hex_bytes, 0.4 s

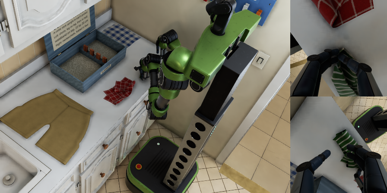R 324 1441 1580, 0 100 1, 33 1 -94, 40, tips 0 -29 146, 12 28 147, -12 28 147. L 220 1524 1430, 1 100 -2, -49 2 87, 0, tips 0 7 143, 12 -7 145, -12 -6 145. Base. Camera 1539, 12 77 63, 99 -15 0

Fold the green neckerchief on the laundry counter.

800800800800800800AF58008008008008008008008008007FA802799800800800FFF8007D87E680081B7F38008347F3800800800
